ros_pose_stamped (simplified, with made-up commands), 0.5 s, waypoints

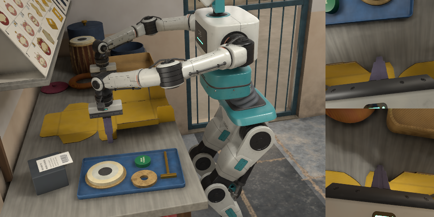R 584 -256 12, 0 -1 -100, -100 -1 0, 0. L 577 189 12, 0 0 -100, 100 2 0, 0. Base. Camera 502 1495 803, -10 -88 -46, -99 15 -6
right_pose: {position: {x: 0.5844, y: -0.2557, z: 0.0121}, orientation: {x: 0.710, y: -0.704, z: 0.002, w: 0.002}}
right_gripper: {position: 0.0000}
left_pose: {position: {x: 0.5774, y: 0.1887, z: 0.0120}, orientation: {x: 0.702, y: 0.713, z: 0.001, w: 0.000}}
left_gripper: {position: 0.0000}
base: {forward: 0.0000, left: 0.0000, turn_left: 0.000}

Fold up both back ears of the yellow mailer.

right_pose: {position: {x: 0.5831, y: -0.2422, z: 0.0092}, orientation: {x: 0.711, y: -0.703, z: 0.001, w: 0.002}}
left_pose: {position: {x: 0.5783, y: 0.1756, z: 0.0102}, orientation: {x: 0.702, y: 0.712, z: -0.001, w: 0.002}}
base: {forward: 0.0001, left: 0.0000, turn_left: 0.000}
